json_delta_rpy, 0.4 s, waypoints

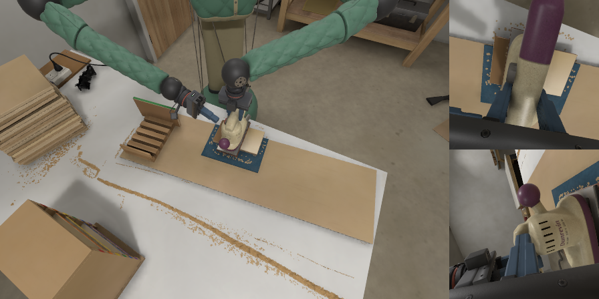R 776 -90 973, 61 76 -22, -14 -17 -97, 0. L 756 -13 960, 1 0 -100, 44 90 1, 34. Base. Camera 1306 -76 1669, -49 1 -87, 8 100 -3

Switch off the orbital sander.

{"right": {"position": {"x": -4.6, "y": -7.8, "z": 0.6}}, "left": {"position": {"x": -5.9, "y": -8.4, "z": -6.6}, "rotation": {"roll": -0.1, "pitch": 0.7, "yaw": -0.1}, "grip": 0.22}}
